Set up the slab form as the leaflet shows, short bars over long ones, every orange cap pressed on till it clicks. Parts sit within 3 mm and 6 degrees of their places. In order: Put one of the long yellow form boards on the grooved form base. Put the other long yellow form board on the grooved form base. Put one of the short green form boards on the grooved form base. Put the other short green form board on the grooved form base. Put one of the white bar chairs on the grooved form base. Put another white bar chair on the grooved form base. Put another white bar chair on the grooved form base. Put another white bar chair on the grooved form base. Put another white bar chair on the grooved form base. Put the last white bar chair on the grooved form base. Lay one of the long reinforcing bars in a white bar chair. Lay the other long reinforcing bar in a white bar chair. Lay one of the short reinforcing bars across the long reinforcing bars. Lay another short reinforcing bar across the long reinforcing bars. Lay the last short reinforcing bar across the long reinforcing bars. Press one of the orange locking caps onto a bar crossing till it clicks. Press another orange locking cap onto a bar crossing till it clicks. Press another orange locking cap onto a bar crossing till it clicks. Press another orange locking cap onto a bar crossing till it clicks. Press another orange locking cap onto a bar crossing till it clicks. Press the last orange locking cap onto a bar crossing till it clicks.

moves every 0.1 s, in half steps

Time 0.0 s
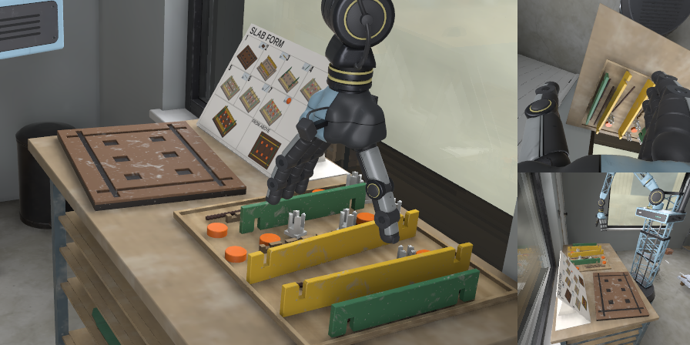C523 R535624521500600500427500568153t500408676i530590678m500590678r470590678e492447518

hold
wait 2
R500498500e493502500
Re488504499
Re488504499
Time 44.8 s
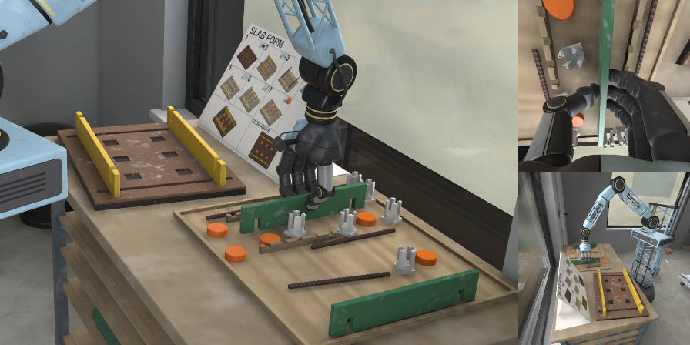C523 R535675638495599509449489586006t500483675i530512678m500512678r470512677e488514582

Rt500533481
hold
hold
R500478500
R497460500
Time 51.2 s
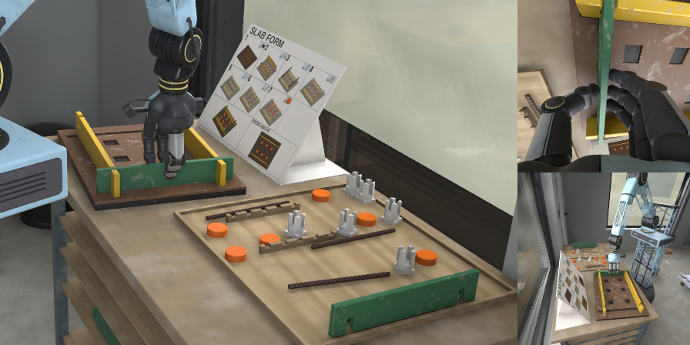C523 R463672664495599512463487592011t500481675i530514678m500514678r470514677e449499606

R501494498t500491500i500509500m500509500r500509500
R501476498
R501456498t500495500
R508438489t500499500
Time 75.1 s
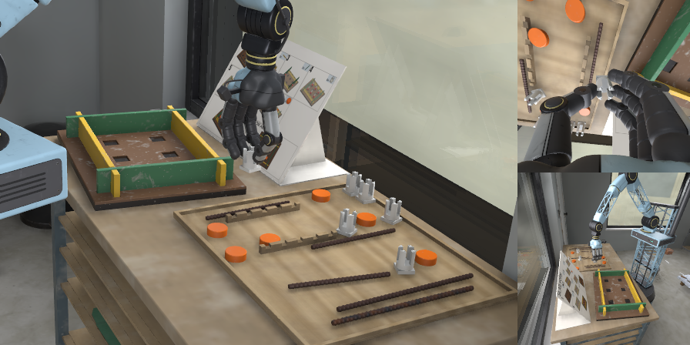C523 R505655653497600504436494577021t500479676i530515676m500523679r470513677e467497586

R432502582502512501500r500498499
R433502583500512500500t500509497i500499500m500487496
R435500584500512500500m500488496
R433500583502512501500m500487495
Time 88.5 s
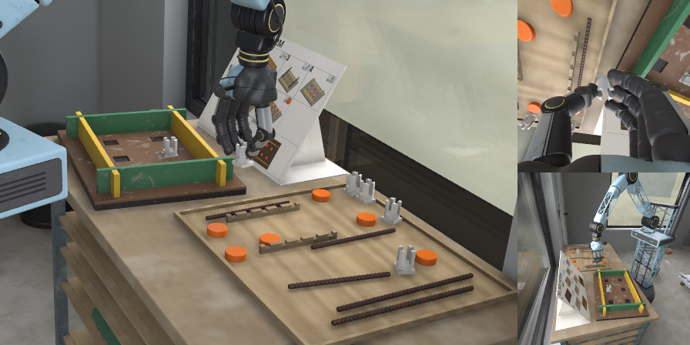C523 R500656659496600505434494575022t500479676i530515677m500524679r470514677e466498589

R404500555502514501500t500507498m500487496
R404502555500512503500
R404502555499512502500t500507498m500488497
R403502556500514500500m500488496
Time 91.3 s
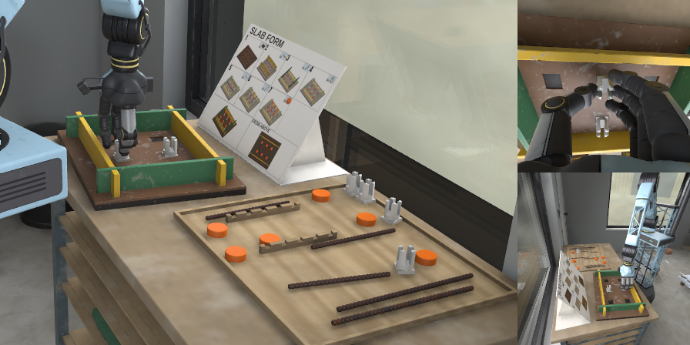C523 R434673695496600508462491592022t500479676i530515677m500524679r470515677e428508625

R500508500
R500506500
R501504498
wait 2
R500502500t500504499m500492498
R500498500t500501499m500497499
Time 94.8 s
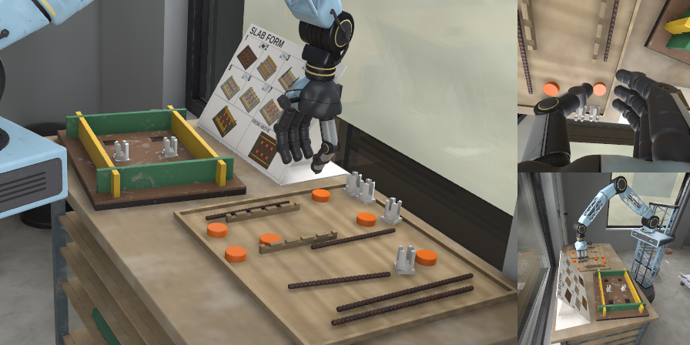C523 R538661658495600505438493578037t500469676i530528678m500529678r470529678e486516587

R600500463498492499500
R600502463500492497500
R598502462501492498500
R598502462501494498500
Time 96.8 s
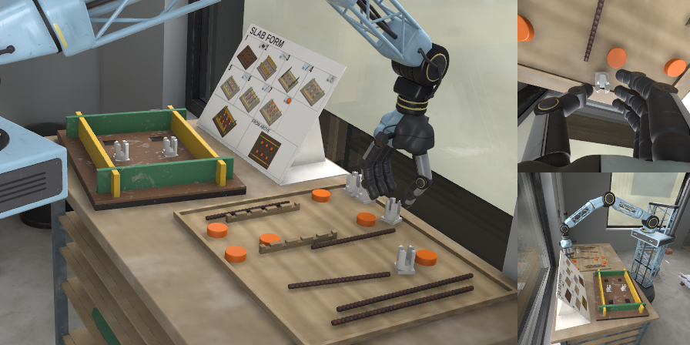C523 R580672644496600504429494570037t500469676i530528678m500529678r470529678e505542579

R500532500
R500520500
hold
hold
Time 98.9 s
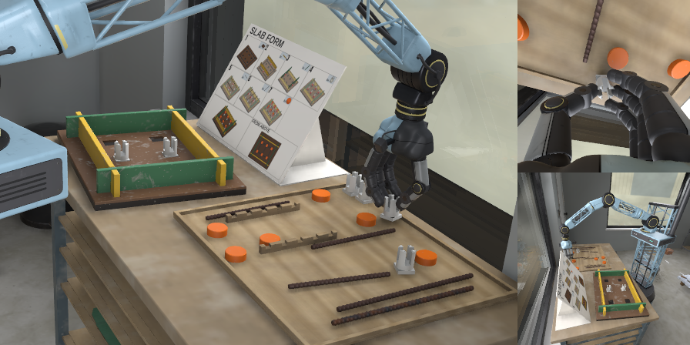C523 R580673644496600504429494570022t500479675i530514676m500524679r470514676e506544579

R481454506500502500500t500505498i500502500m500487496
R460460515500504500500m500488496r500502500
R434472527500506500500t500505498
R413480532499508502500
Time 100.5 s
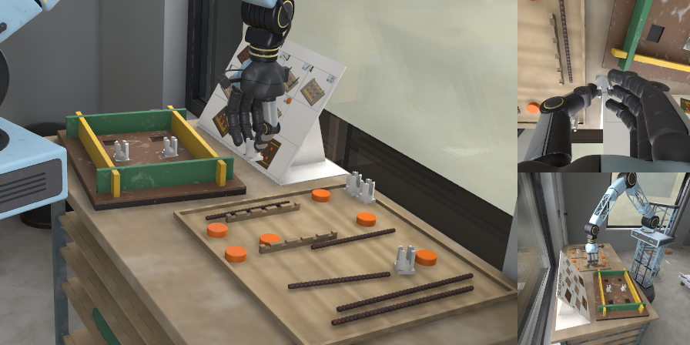C523 R505656671496600505450494586022t500478676i530515676m500523679r470515676e468504596

R400486537500510500500
R401486535500510500500t500508497i500499500m500488496r500499500
R403488536500510503500t500510496m500486495r500498499
R404494537500510503500t500508497m500487496r500499500
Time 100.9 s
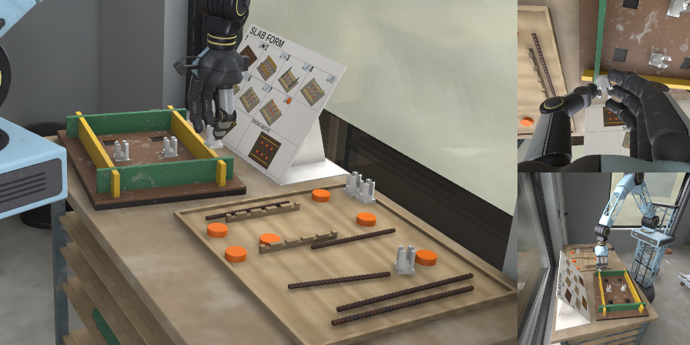C523 R484653679497600506457493590022t500479675i530515676m500523679r470514676e456499601

R416512531500510500500t500506498i500500501m500488496
R434532524500508500500t500507498m500487496
R457550516t500510497i500499500m500486496r500499500
R477558508t500512496i500497499m500485495r500498499
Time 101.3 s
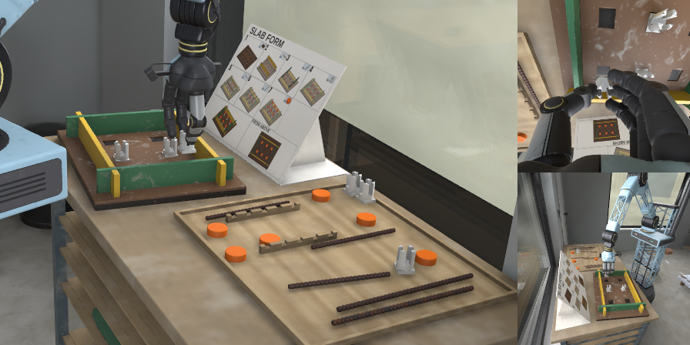C523 R471661683497600505461494592022t500479675i530515677m500523679r470514676e449501609

R490552503t500506498i500500499m500488496r500501500
R497538500i500501500
R500520500t500504499i500503501m500488496r500503501
R500508500
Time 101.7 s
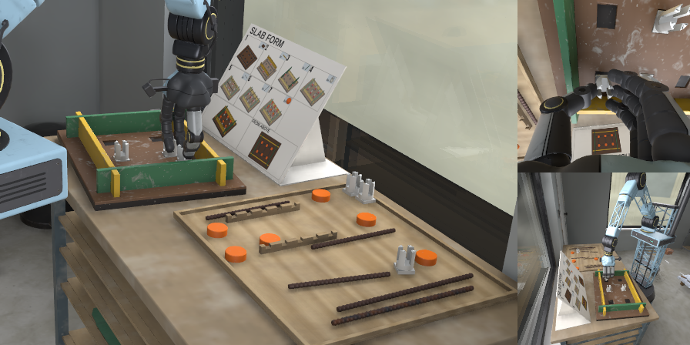C523 R470668683497600506461494592022t500478676i530515677m500523679r470516677e450506613

Ri500501500r500501500
Rt500506498
hold
hold
R500506497503502500500
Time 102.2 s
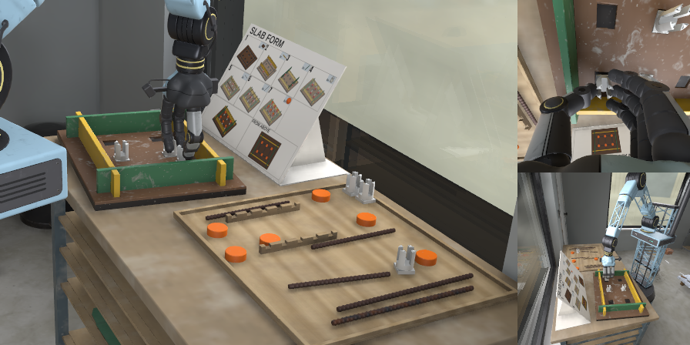C523 R470668683497600506461493592022t500478676i530516676m500523679r470516676e450506613

R501512496503504500500
R501514496
R501514498
R500514500502500501500
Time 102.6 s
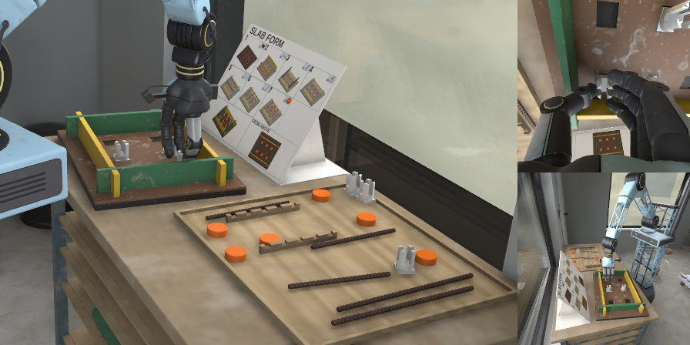C523 R470672683497600507463492592022t500478676i530516676m500523679r470516676e451508614

R500512500
R500510500
R500506500
R500504500
Rt500509497i500499500m500487496r500498500
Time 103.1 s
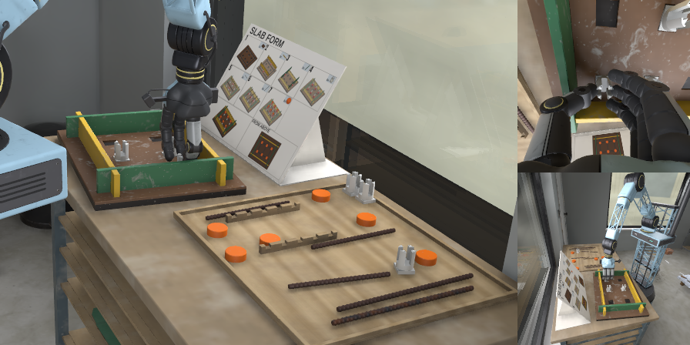C523 R470673683497600508463492592022t500478676i530516676m500523678r470516676e452509614

Rt500511496i500497499m500486495r500497499
Rt500513495i500496499m500485495r500496499
Rt500511496i500498499m500488496r500498499
R500500500t500503499i500501500m500496499r500501500
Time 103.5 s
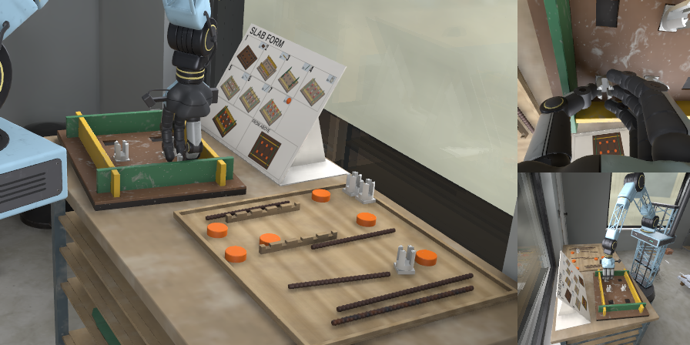C523 R470673683497600508463492592022t500479675i530513676m500523678r470513675e452509614

R500498500t500499500i500503501m500500501r500503501
R500498500t500498500i500503501m500501500
R498496499i500503500r500503500
Rt500498500i500503500m500500499r500503500
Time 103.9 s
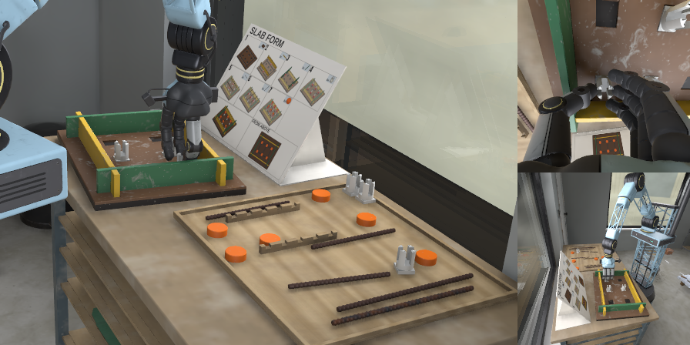C523 R470673683497600508463492592026t500476675i530516676m500525679r470516676e452509614

R500492500t500497500i500504500m500502499r500504500
R501474498t500494500i500508501m500505499r500508501
R504452498i500508501m500504499r500508501
R514436488500502500500t500497500m500501500r500506501
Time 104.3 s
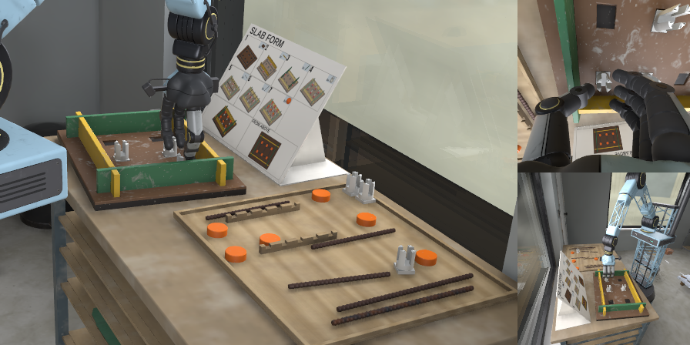C523 R471666682497600508463491592034t500471676i530524677m500529678r470524677e451505611

R531436473i500504501m500499500r500504501
R557460452498504499500e512470459
R577488434498506499500m500499500e528484461
R586504428500506500500e542494459
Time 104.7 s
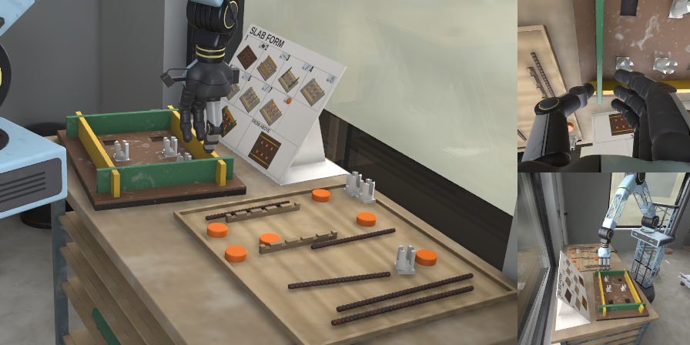C523 R484659671498600508466492594034t500471676i530526678m500528678r470526678e453498602

R590502426499506502500
R586502424499506502500
R584504427498506499500
R584504427498506499500
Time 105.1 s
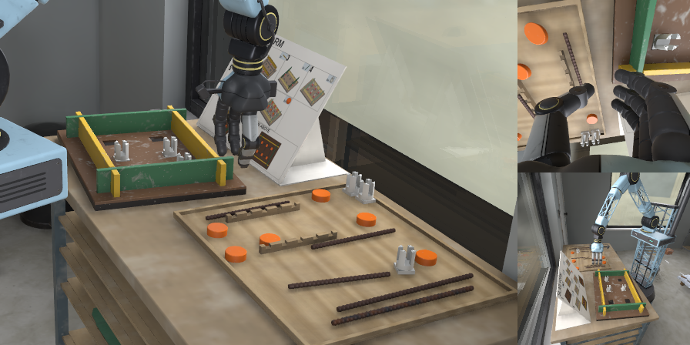C523 R503659656498600507470493595033t500471676i530526678m500527678r470526678e464498592

R586502428498506499500
R587502427500506500500
R587502427500506500500
R587502427498506499500
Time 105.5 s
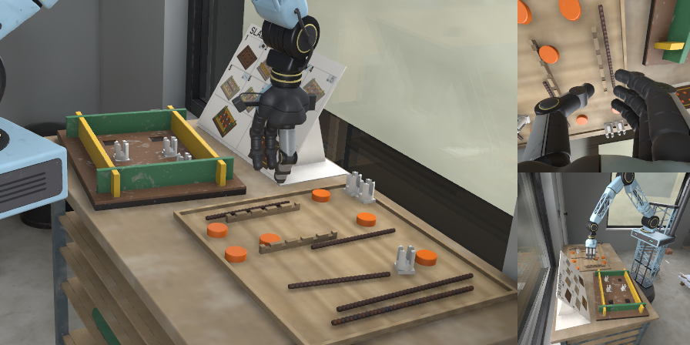C523 R522660640498600507474493596033t500471676i530526678m500527678r470526678e473500582

R587502427498508499500
R585504426500508500500
R585502426500506500500
R585502426498506499500
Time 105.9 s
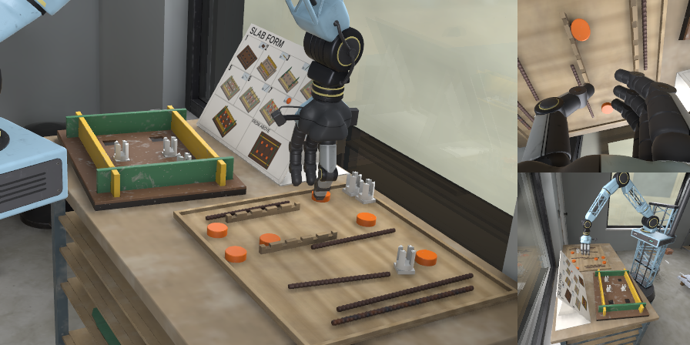C523 R540660624498600507479493598033t500471676i530526678m500527678r470526678e482502572

R586502428498506499500
R586504428498506499500
R585502426498506499500
R584502427501506498500
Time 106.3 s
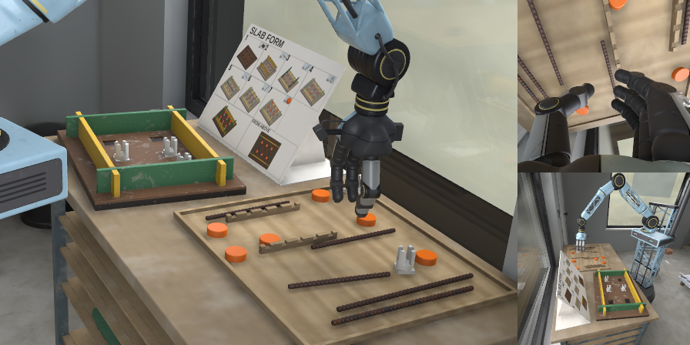C523 R559661608499600506484494598033t500471676i530526678m500527678r470526678e490507564

R584502427501506498500
R582502431498506499500
R570502440498506499500
R553500457
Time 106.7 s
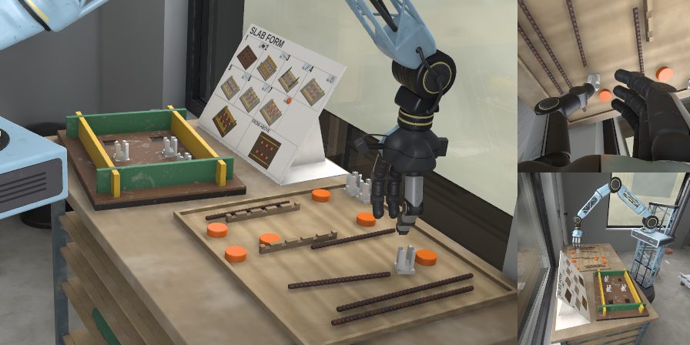C523 R575662595499600506488494599033t500471676i530526678m500527678r470526678e498513555

R535500468500502500500
R519500484
hold
R500500500
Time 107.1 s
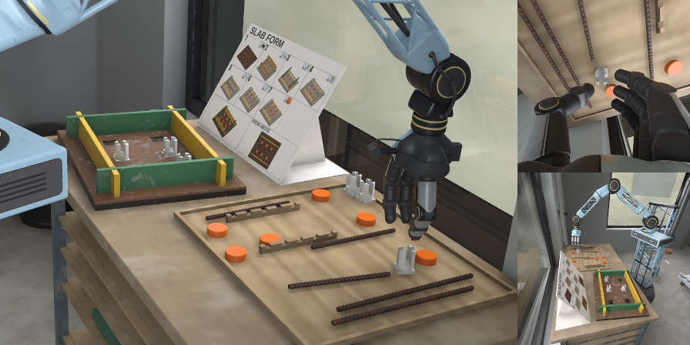C523 R579662592499600506488494599033t500471676i530526678m500527678r470526678e500516553

hold
hold
hold
R500520500t500498500i500503500m500502500r500503500
R500540500498502499500
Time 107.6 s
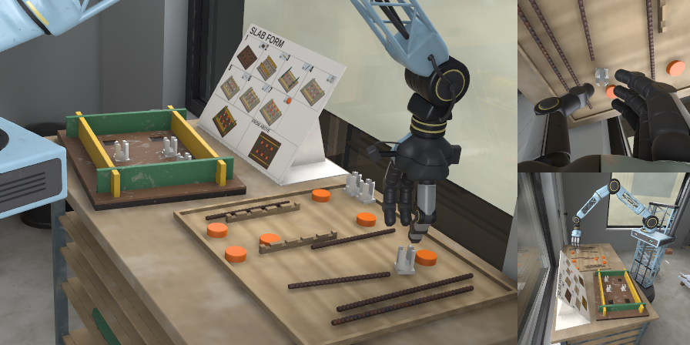C523 R579665591499600506488494599035t500470676i530528678m500528678r470528678e500517553

R500548500i500502500r500502500
R500542500501500498500e512522511
R498538499e511522508
R500534500
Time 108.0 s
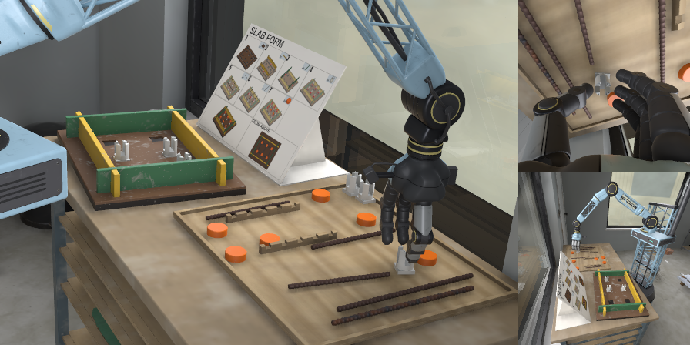C523 R579674591500600506489494599037t500469676i530529678m500529678r470529678e503522555

R500520500
hold
hold
hold
Rt500501500i500499500m500499500r500499500
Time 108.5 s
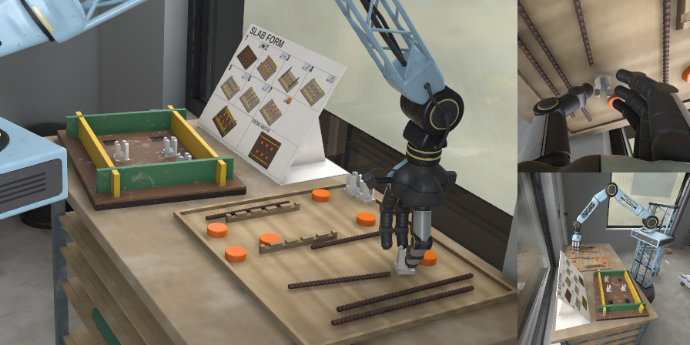C523 R579675591500600506489494599037t500469676i530529678m500529678r470529678e504523555

Rt500505500i500495500m500495500r500495500
Rt500508500i500492500m500492500r500492500
Ri500494500m500494500r500494500
Rt500509498i500496499m500496499r500496499
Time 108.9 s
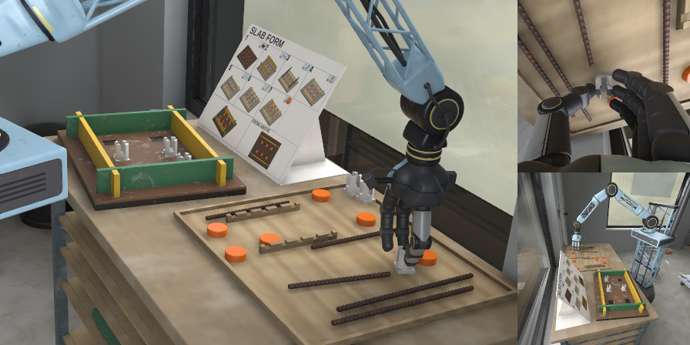C523 R579675591500600506489494599025t500475676i530522678m500524678r470522678e504523555

Rt500519493i500491497m500490497r500491497
Rt500521491i500490497m500488496r500490497
Rt500515494i500493498r500493498
Rt500513495i500495499m500481494r500495499
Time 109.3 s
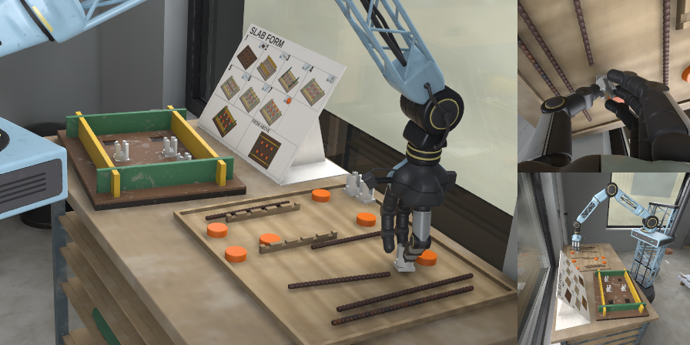C523 R579675591500600506489494599021t500483673i530513675m500527679r470513675e504523555

Rt500507498i500499500m500481495r500499500
hold
R500496500t500506498i500501501m500483495r500501501
R500480500i500502501r500502501
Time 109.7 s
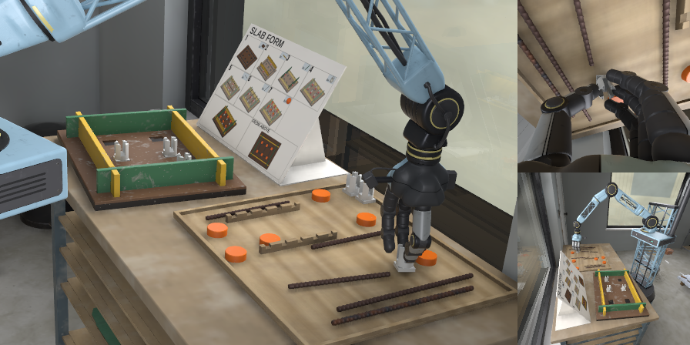C523 R579675591500600506489494599022t500481674i530513675m500526679r470513675e504523555

R496460502t500506498m500485496
R479454512500498500500i500502501r500502501
R460462525t500505499m500486496
R434476541499496502500m500487496
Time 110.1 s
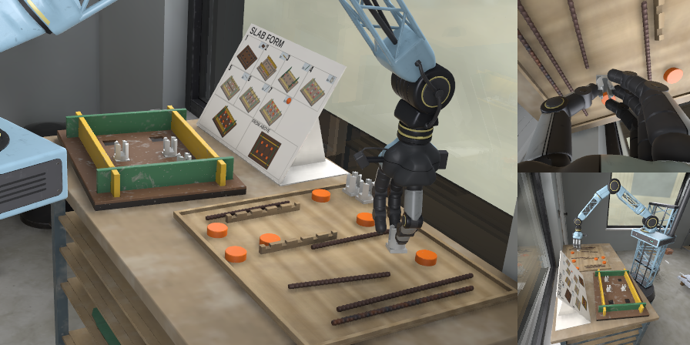C523 R573666595500600506488494599022t500480675i530515676m500525679r470515676e499516556

R417484551499494502500t500505498i500501500r500501500
R408488557500494500500m500489496r500502500
R406488556500494500500i500501500r500501500
R408488557t500505498i500501500m500490497r500501500
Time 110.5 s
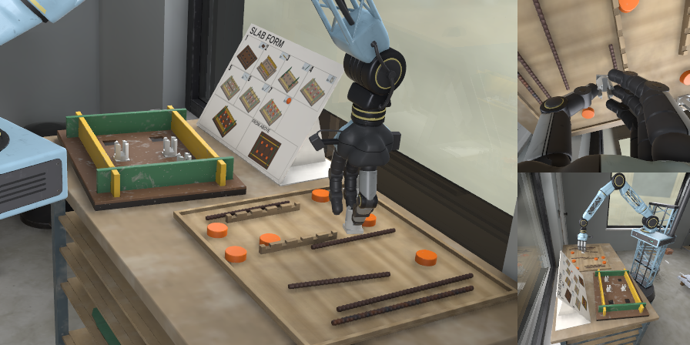C523 R553663607500600506483494598022t500479675i530515676m500524678r470516676e490507562

R406488558499494502500t500506498m500489497
R405490557499494502500t500507498
R408490557500494500500t500508498i500499500m500488497r500499500
R408488557502494501500t500508497
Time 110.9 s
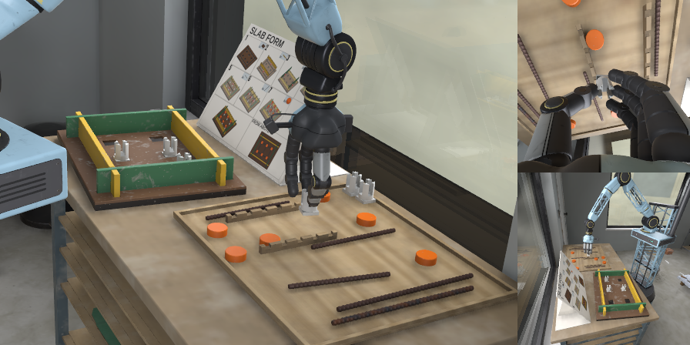C523 R533661619500600506479494598022t500479676i530516676m500524679r470516676e480500570

R408488557500494503500
R408488557499494502500t500509497i500499500m500487496r500498500
R406490559500494500500t500507498r500499500
R405488557t500506498m500488496
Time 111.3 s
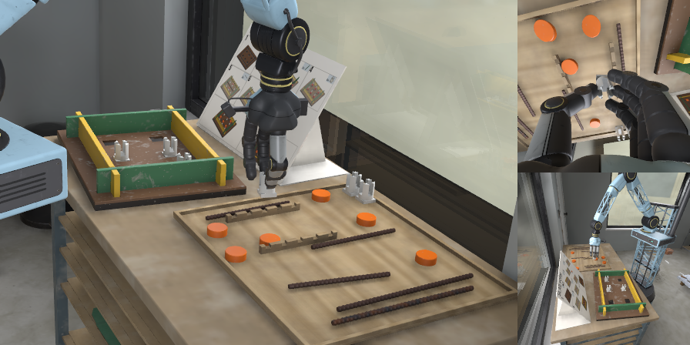C523 R512659631499600506475494597022t500479675i530515676m500524679r470514676e470494578

R404488555500496503500i500501500r500501500
R408488557499494502500t500505498e448482539
R408488557500494500500e445484539
R405488557500494500500e446486535
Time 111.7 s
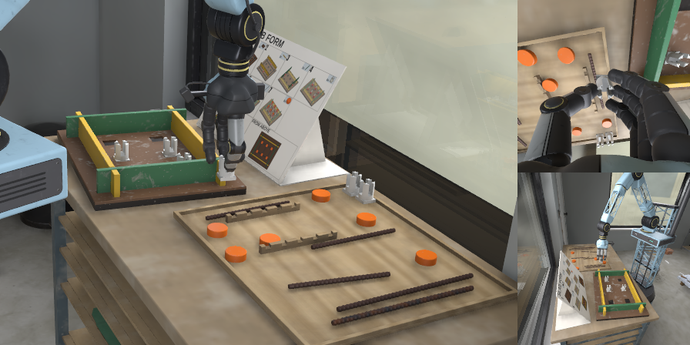C523 R492656643499600505472494596022t500479676i530515676m500524679r470515676e458490586

R406488556502494501500t500506498e450488533
R408490557500494503500t500507498e451490531
R408490557499494502500e451492531
R406488556500494500500
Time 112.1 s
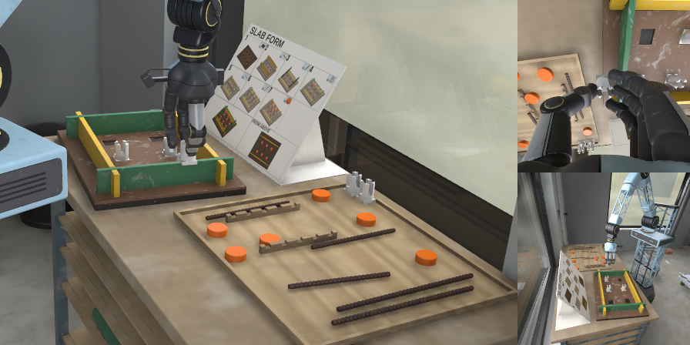C523 R472654656498600505468495594022t500479676i530516676m500524679r470515676e447488593

R406486556502494501500
R406490556502494501500
R409496555500494500500
R419512548500496500500
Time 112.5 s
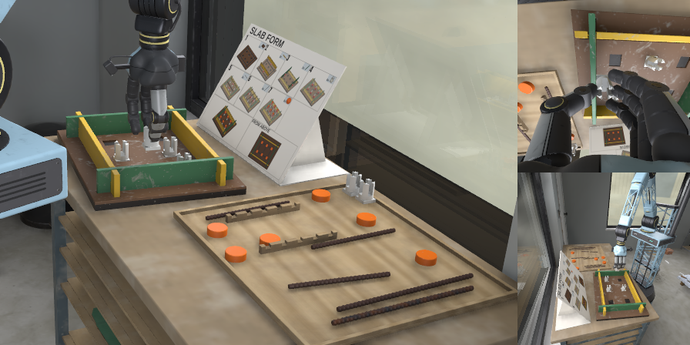C523 R451652668498600506464494593022t500479676i530516676m500524679r470515676e436487599

R435532539502496501500
R459552527t500508497i500499500m500488496
R477560515t500508498
R490554507t500510497i500498500m500487496r500498500
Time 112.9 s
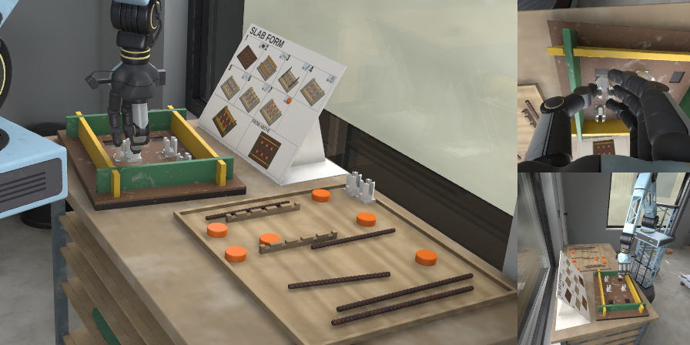C523 R443663673498600506462494592022t500479676i530515676m500524679r470515676e432494609

R499540502500500500500t500511496i500498499m500486495r500497499
R501522498t500512495i500497499m500485495
Rt500507498i500501500m500488496r500501500
Rt500504499i500503501m500489497r500503501
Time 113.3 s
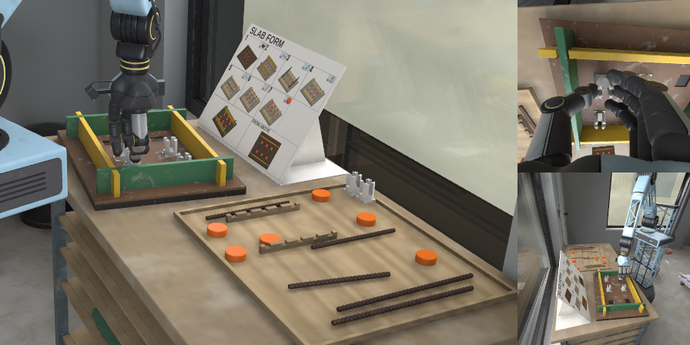C523 R443668673498600506462494592022t500479676i530513676m500524679r470514676e433497613

Rt500503499
hold
hold
R503502492505500503500
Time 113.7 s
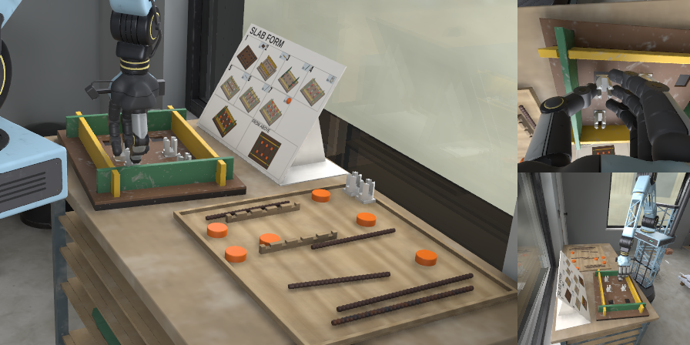C523 R443668673498600506462494592022t500478676i530516677m500523678r470516677e433497613

R505502486509500504500t500507498
R505506489508500503500t500508498i500499500
R501512498t500507498
R499518502
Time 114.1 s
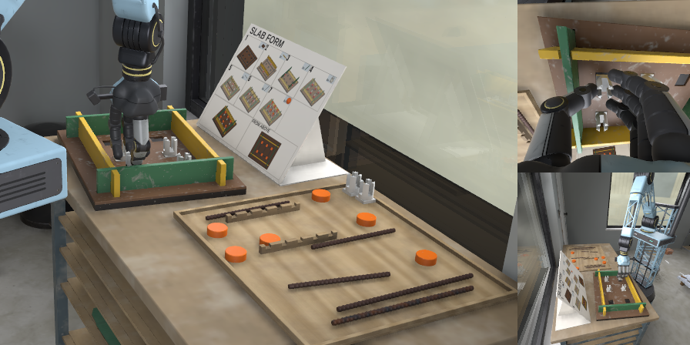C523 R444670671496599510462489592022t500478676i530515677m500523679r470516677e438497611

R500518500t500506498i500501500
R501514498
R500510500t500505498
R500508500m500490497
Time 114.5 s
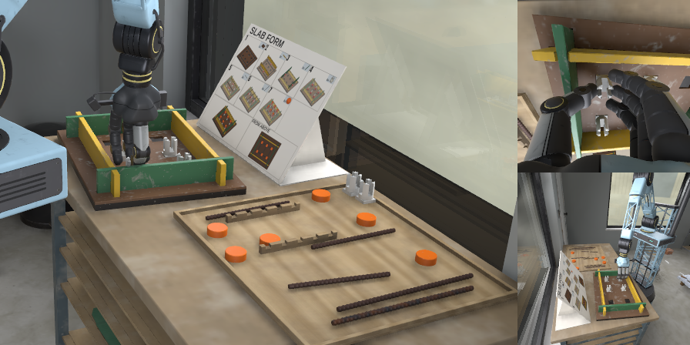C523 R444673671496599510463489592022t500478676i530516677m500523679r470516677e439499613

R500506500
R500504500t500506498
Rt500507498i500499500m500489496
Rt500509497i500498500m500488496r500498500
Rt500511496i500497499m500486495r500497499
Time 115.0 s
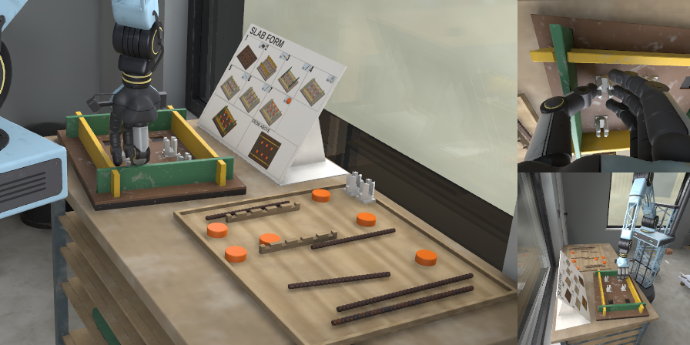C523 R444673671496599510463489592022t500479676i530516677m500524679r470515677e439500613

Rt500509497m500489496r500498499
Rt500502499i500501500m500496499r500501500
R501500498t500499500m500499500
R501498498t500498500i500503501m500501500r500503501
Ri500503501r500503501
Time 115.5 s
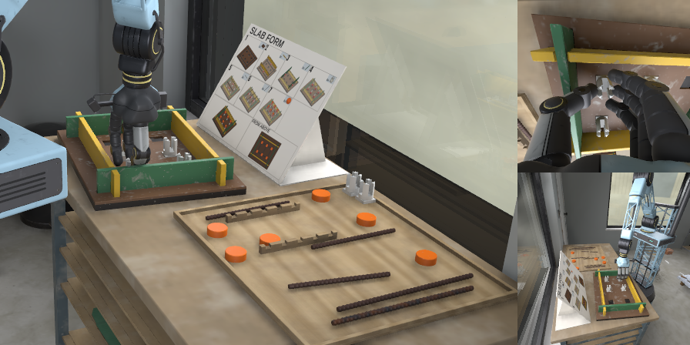C523 R444673671496599510463489592025t500478675i530516677m500526679r470516677e439500613

R500498500t500498500i500503500r500503500
R500492500t500496500i500504500m500502499r500504500
R501476498t500492500i500508500m500505499r500508500
R508458499500496500500t500494500i500508501r500508501
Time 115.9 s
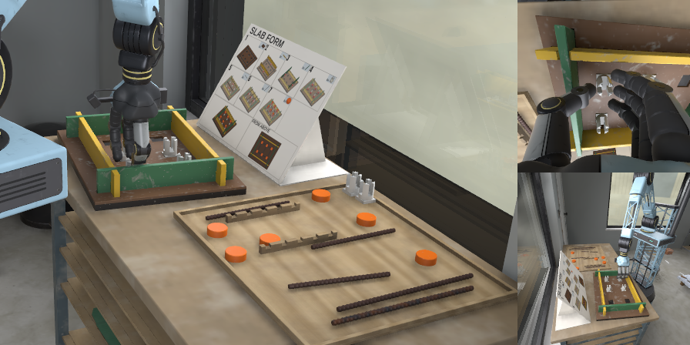C523 R444670671496599510462489592033t500473676i530522677m500529678r470522677e438498612

R534448500498482499500m500502500r500506501
R562448503494464498500t500499500i500503501m500499500r500504501
R585448504492452497500m500497500
R591448504492448497500
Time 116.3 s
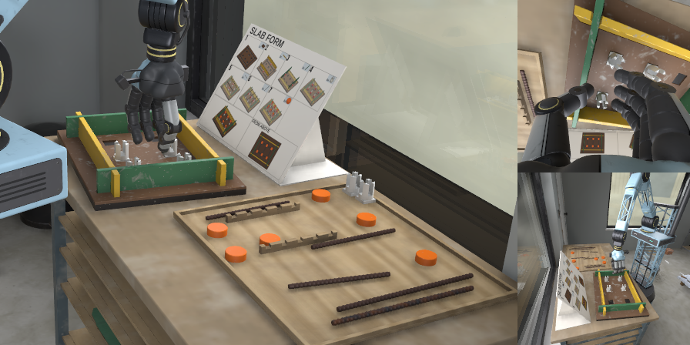C523 R458658672496600505438493578035t500471676i530526678m500528678r470527678e445494603

R592450502495448497500i500501500
R591452504496450495500
R584456503495454494500
R574460504496458495500
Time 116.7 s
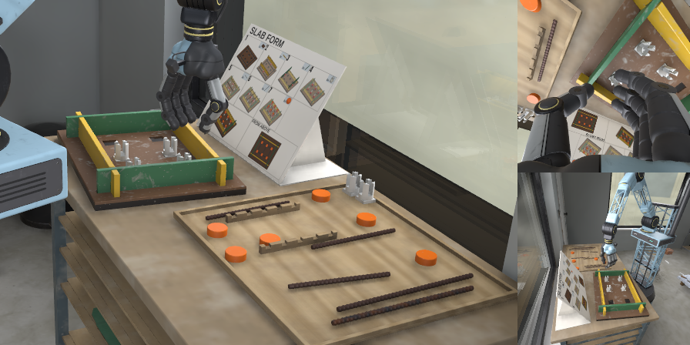C523 R477648672498600501414498550034t500471676i530527678m500527678r470527678e455494595

R556470501498468496500
R539480501498478496500
R519490501
hold
